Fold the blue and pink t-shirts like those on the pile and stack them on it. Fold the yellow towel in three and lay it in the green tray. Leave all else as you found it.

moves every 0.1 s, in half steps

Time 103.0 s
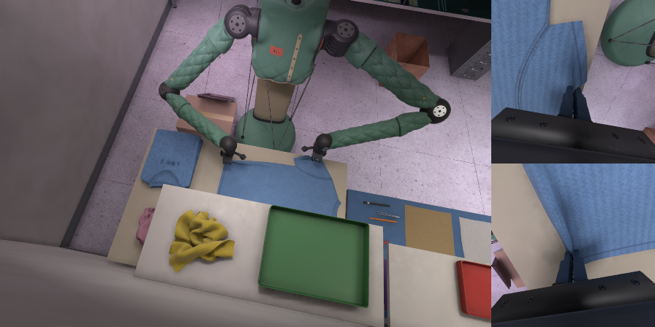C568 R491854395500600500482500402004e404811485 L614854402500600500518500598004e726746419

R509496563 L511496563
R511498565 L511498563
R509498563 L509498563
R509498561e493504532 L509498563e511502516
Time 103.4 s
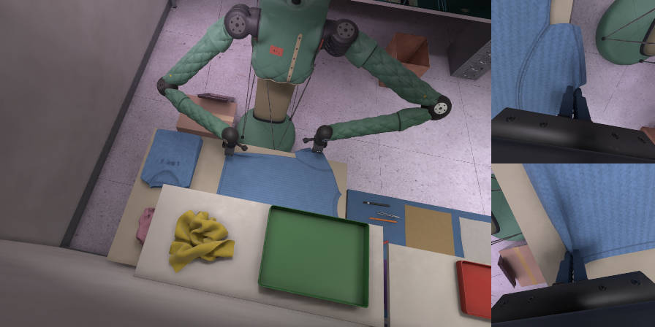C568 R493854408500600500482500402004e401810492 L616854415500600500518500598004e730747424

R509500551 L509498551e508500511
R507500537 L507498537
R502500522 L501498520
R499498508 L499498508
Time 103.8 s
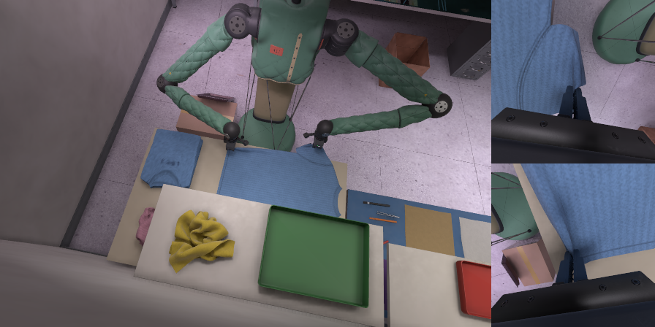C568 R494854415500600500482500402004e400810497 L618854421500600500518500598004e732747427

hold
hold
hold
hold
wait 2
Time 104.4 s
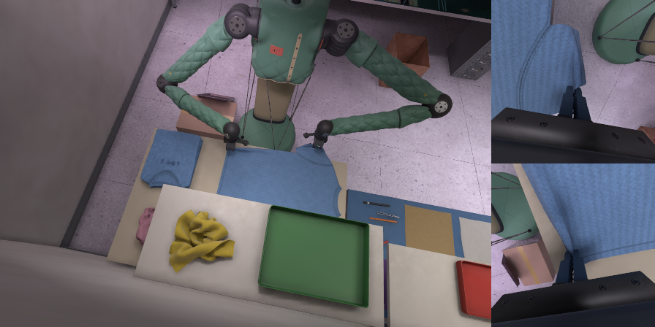C568 R494854415500600500482500402004e400810497 L618854421500600500518500598004e732747427

R498492500502500500500 L498484500502500500500
R500486500504500499500 L497468496504500499500
R500480498508500499500 L496452490506500499500
R497476496510500498500 L497442482510500498500
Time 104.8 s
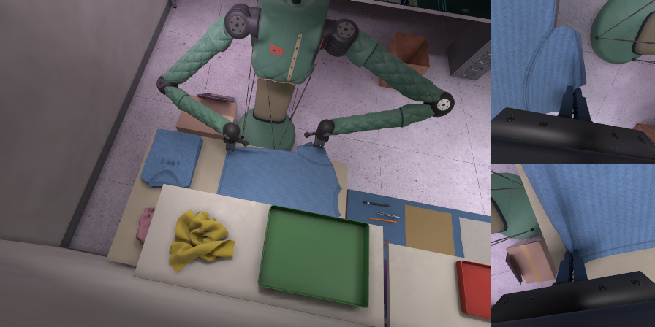C568 R494851414500600504482504402004e400810495 L617847419501600503518496598004e733745427

R497474494510500498500e501492471 L494438475512500498500
R497476492510500498500e496484466 L493440469512500498500
R496478490510500498500e496480464 L491446461510500498500
R496480489510500498500e496480466 L490452457508500499500
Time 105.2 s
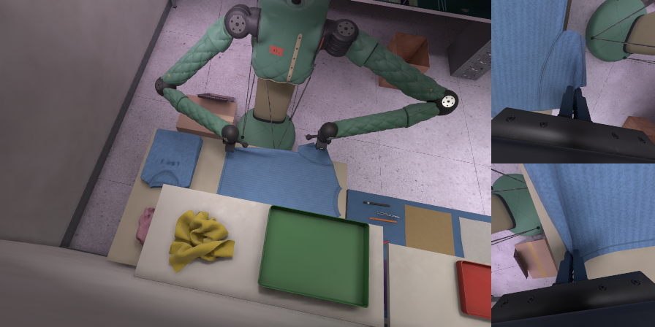C568 R494847412501599511482511402004e399807489 L616836412502599511518489598004e732740426

R496482487510500496500e496480466 L489456451508500497500
R495482485508500497500e496480466 L489462449510500496500e478480465
R495486485508500499500e498480466 L488470445510500498500e475482464
R495488485508500499500e500478464 L487472439508500499500
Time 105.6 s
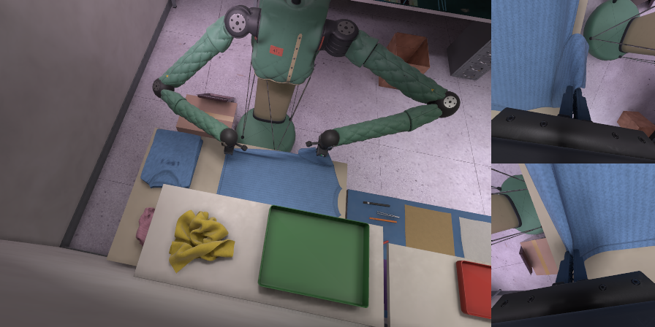C568 R493844408503598517482517403004e398803483 L614829400503598518518482597004e729735420

R497490484510500498500e500480465 L487478439508500499500
R495490485508500499500e500482467 L488480441508500499500
R495490483508500499500e500482467 L487484439506500499500
R495494483508500499500e501482469 L487486437506500499500
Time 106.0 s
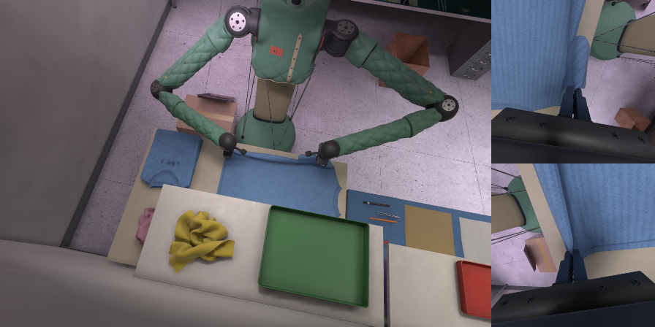C568 R492842405504597523483524404004e397798477 L612826387504597523518477596004e724733414

R495494483508500499500e503482469 L487490437508500499500
R495496485508500499500e503482469 L487496439508500497500
R495498483508500499500e503484469 L487502439506500497500
R497500482508500497500e505486471 L487504437506500499500
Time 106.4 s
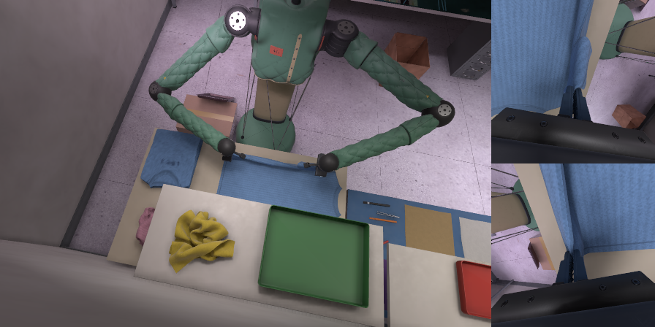C568 R492842400505596529483529406004e397794472 L609825374505596528517471594004e717733407

R497502482506500497500e508492474 L487508437508500499500
R496502487508500499500 L487510439508500499500
R495504485508500499500e514498473 L488514441508500499500
R497504484508500499500e511492472 L490516441506500499500
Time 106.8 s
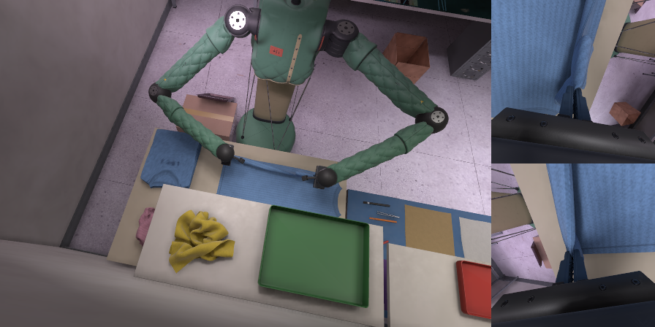C568 R491844397506594534483535408004e398792468 L607829361506594534517465592004e710734400

R497508484508500499500e509488470 L490522443506500499500
R498508486508500499500e509488470 L488528445508500499500
R495512485508500499500 L489536449508500497500
R496514487508500499500 L490540453508500497500
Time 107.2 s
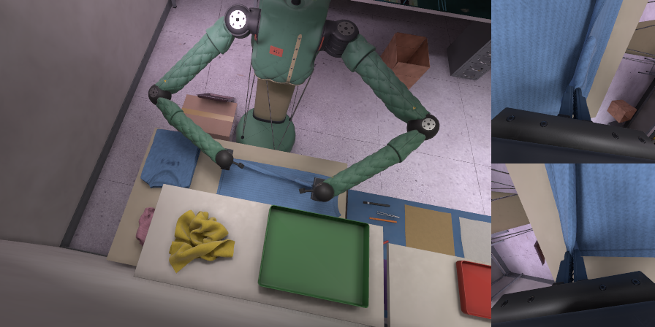C568 R490846393507592540484540410004e399790464 L604835350508592540516460590004e701738393

R496516490510500498500e516502477 L493546459508500499500
R499518492510500498500e514496473 L494550465510500498500
R499520494510500498500e513494471 L496554474510500498500
R499520494510500498500e514496473 L495556481510500498500
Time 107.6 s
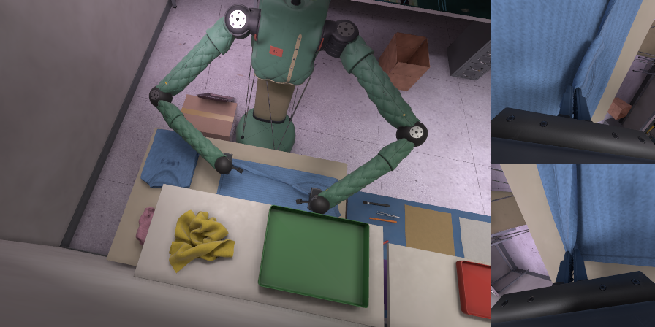C568 R490851391508588546484547413004e401789460 L603847342508588546516453587004e692744388

R497514496508500499500e515500479 L498546488506500499500
R500512500506500499500e514506485 L499534492504500499500
L500516498
hold
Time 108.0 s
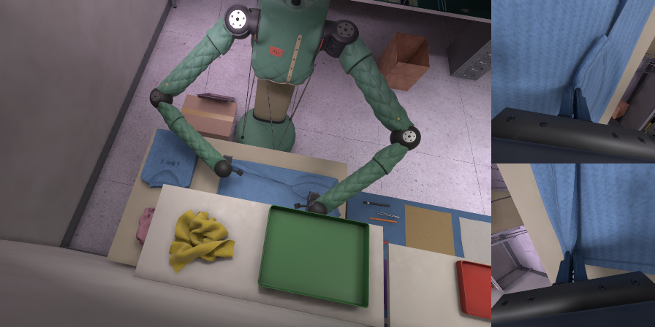C568 R490853391509587549484550415004e402789458 L603853341509587549516450585004e687749386

hold
hold
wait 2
R500498500
L500498502
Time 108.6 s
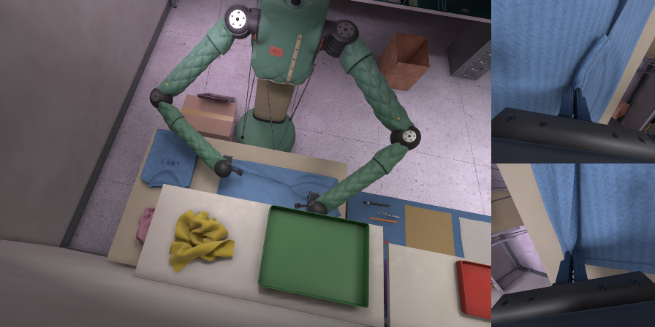C568 R490853391509587549484550415004e402789458 L603853341509587549516450585004e687749386

R500498502
hold
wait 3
R499498496500500500534 L499496496500500500534
R498498488 L498496490
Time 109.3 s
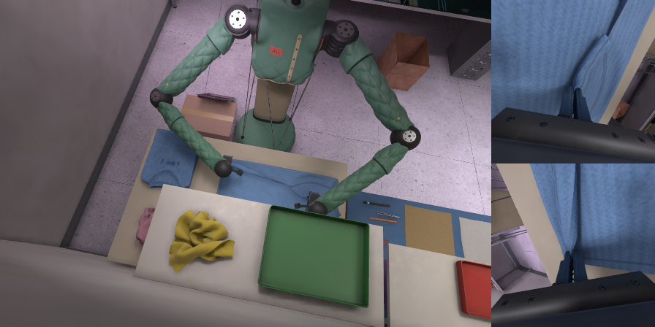C568 R490853390509587549484550415004e402789458 L603853340509587549516450585008e687749386

R497496480 L495496483
R496496476 L494496477
R495494472498500500500 L493494473498500500500
R495492472494500501500 L495492470494500501500
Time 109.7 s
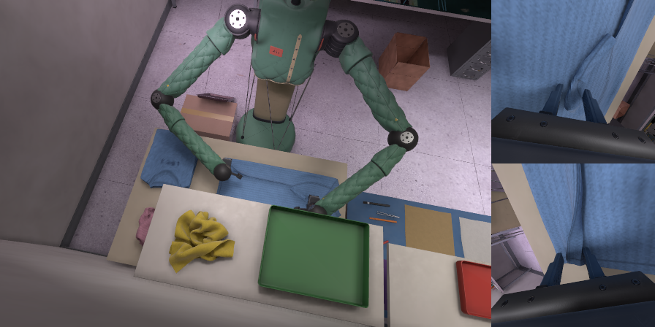C568 R489853385509587549485550415038e404789455 L602853335509587549516450585038e684749384

R493490471488500502500 L495490472488500502500
R493490473486500502500 L495488472486500502500
R494486475484500503500 L496486474484500503500
R496484474484500503500 L493484473484500503500e484492491
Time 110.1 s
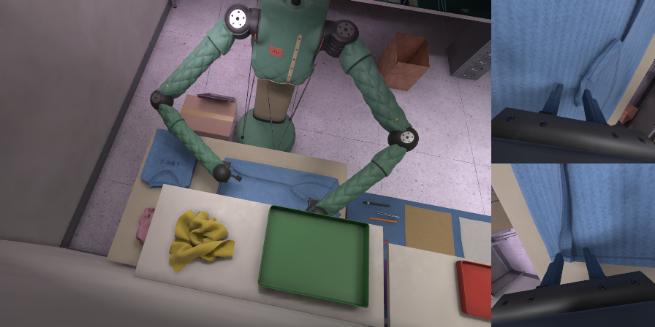C568 R488851379507591541484542411038e404787454 L601851329507591541516458589038e684748384

R496482474484500503500 L496484476484500501500
R496480474484500503500 L494480475484500503500
R496480478486500502500 L496478478486500502500
R497478480486500502500 L496476478486500502500
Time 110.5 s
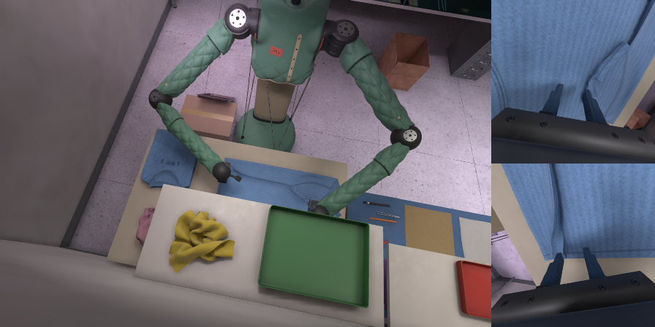C568 R487848374505595532483532407038e403785453 L600848324506595531517468593038e685744384

R497482484488500502500 L497480484488500502500
R498486488492500501500 L498486490492500501500
R499490494 L499490496
hold
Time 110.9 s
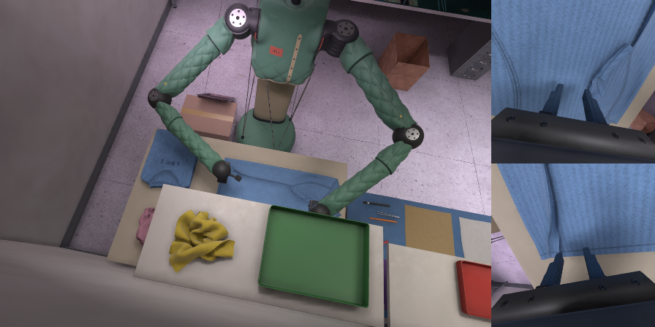C568 R487845371504596526483526405038e402783453 L599845321505597526517474595038e686743384

hold
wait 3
R501496504
hold
hold
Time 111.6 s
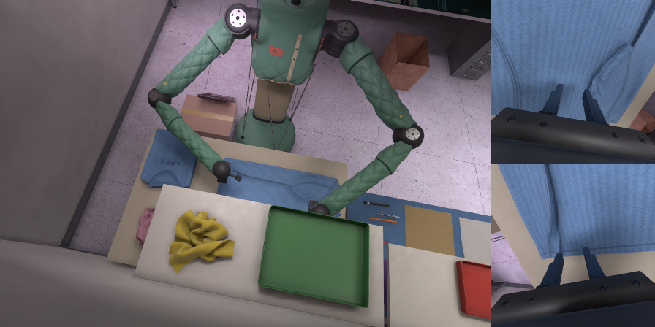C568 R487845371504596526483526405038e402783453 L599845321505597526517474595038e686743384

hold
R498498486494500501494 L498496486496500501494
R494498467490500502500 L494496465490500502500
R488496443486500502500 L490496441486500502500
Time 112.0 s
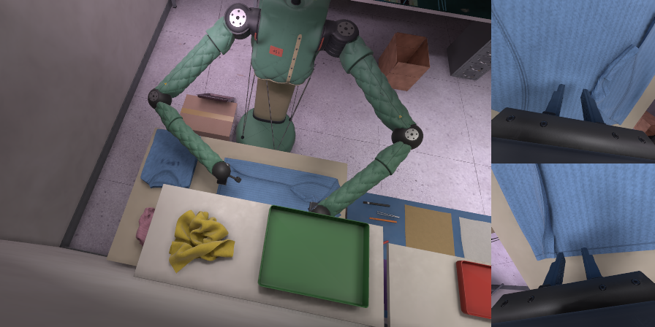C568 R486845367504597522483522404032e402783452 L599845316504598522517478596032e685743384

R485496427482500503500 L487498423482500503500
R484498420480500503500 L485498415478500504500
R484498418478500504500 L485496413478500504500e447510477
R484496418478500504500 L485496415478500504500e445510477
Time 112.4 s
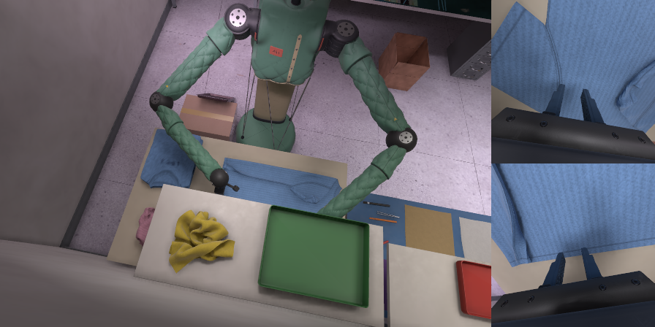C568 R483845349501600509482509402032e405782447 L595845298502600509518491598032e678743381

R483496416478500504500 L485496413478500504500
R484500420486500502500 L486498419484500503500
R484504420492500501500 L484502420
R484508420 L484510422
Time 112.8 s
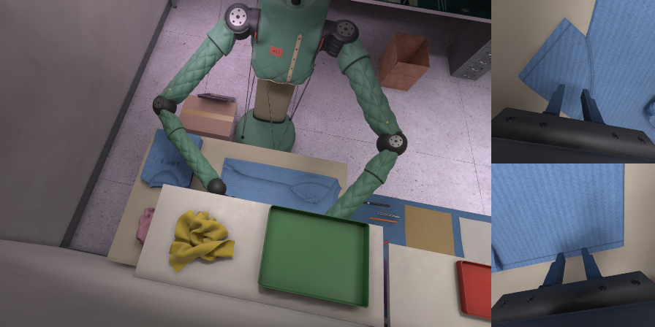C568 R479846332500600501482501402032e410781440 L592846281500600500518500598032e668745377

R482514422 L485516425
R482520422 L487518427
R483520428 L486520431
R488516441 L489518447
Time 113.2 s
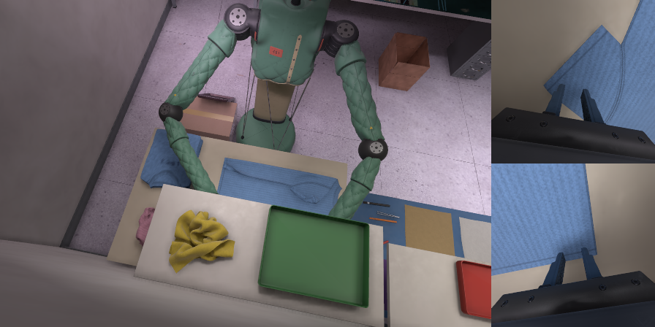C568 R475851316500600501482501402032e419780431 L589851266500600501518499598032e650751372

R491512459 L491512463
R497506480 L499502482
R499498494
hold
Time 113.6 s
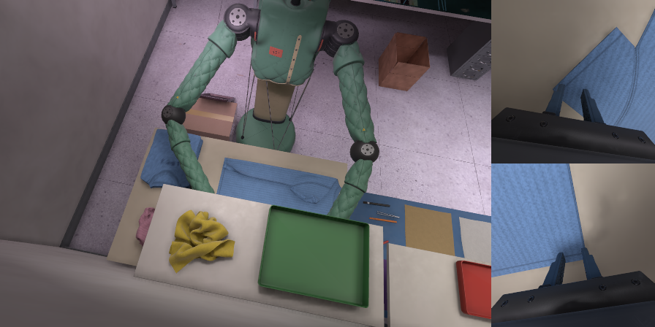C568 R475852312500600500482500402032e423780428 L589852262500600500518500598032e642754371

hold
R500510500 L500508498
R498522498 L499520494
R497528496 L497528494
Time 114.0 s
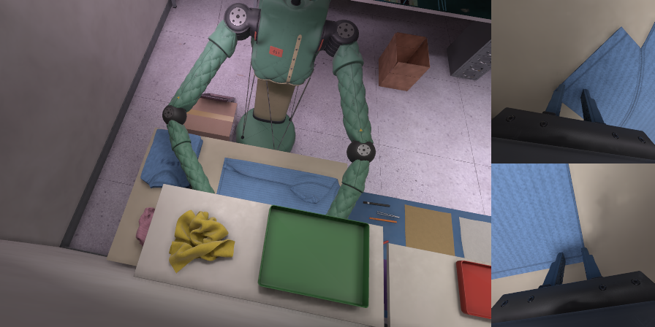C568 R474855311500600500482500402032e424781428 L589855261500600500518500598032e639756371

R497524496 L499522496
R500514500 L500510500
R500502502
hold
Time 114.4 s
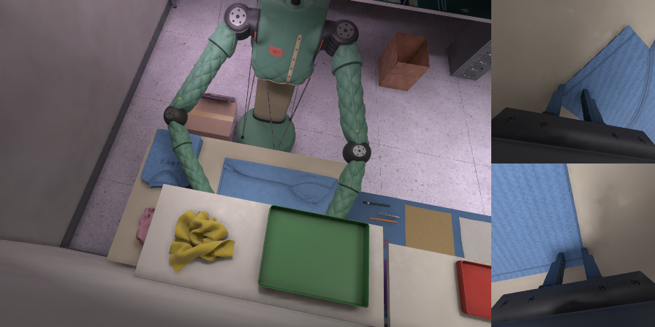C568 R474857311500600500482500402032e425782427 L588858260500600500518500598032e635758372

hold
hold
R500502502500500500490 L501498504500500500490
R500502502500500500490 L501498504500500500490
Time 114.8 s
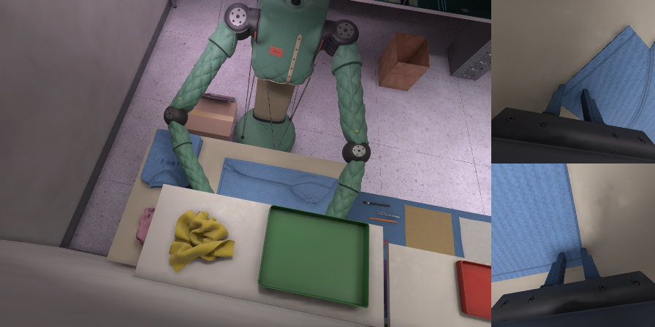C568 R474857311500600501482501402023e426782427 L588858260500600500518500598024e635758372

R500502502500500500490 L501498506500500500490
R500502502498500500490 L503498506500500500490
R500502502498500500490 L503498506500500500490
R500502502500500500493 L501498504500500500494
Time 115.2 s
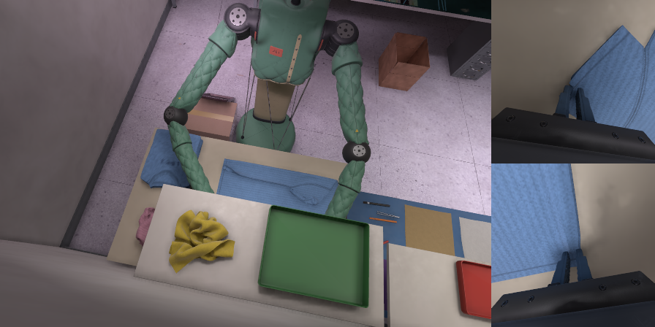C568 R474857311500600500482500402013e426782427 L588858260500600500518500598004e635758372

R500502502500500500493 L501498504500500498494
hold
hold
hold
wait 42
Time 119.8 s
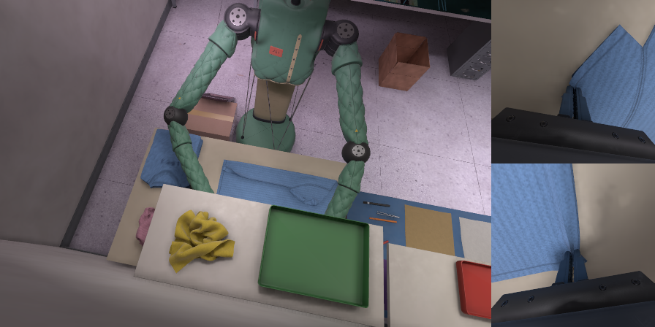C568 R474857311500600500482500402005e426782427 L588858260501600500518500598004e634758371

R501494504496500501500 L503486508494500501500
R501484508494500501500 L504472511488500502500
R502472512490500502500 L508454521480500503500
R505462515486500502500 L507440531477500506500
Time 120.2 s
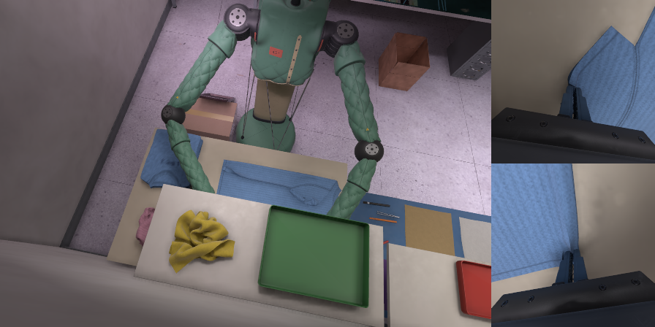C568 R474854312499600496482495402004e423781429 L589852262499600490518510598004e647753372

R505460519484500503500 L510438543475500506500
R504464522486500502500 L509444549474500504500
R503472520488500502500 L508456556478500504500e568470519
R502478522490502502500 L510462557483500505500e560474518
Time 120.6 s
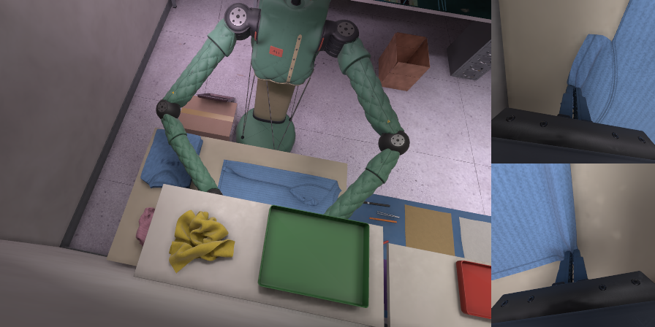C568 R475848316497599486482485403004e416780434 L591842273496596473517527595004e669743377

R504480524490500502500 L511466561485500505500
R504480524490500502500 L511472563484500503500
R504482526490500502500 L512474567484500503500
R505484528492500501500 L512478569486500502500
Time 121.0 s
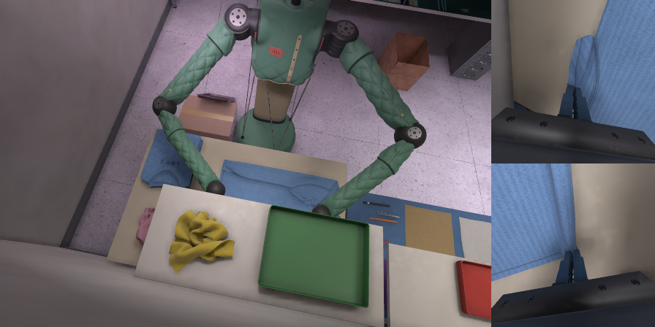C568 R476844321496598479482478404004e411779439 L593837285494592462517538591004e684737383

R503486528492500501500 L514480569488500502500
R505488528492500501500 L512482569488500502500
R503490530492500501500 L512484567490500504500
R505490528492500501500 L512488567490500504500e534500522
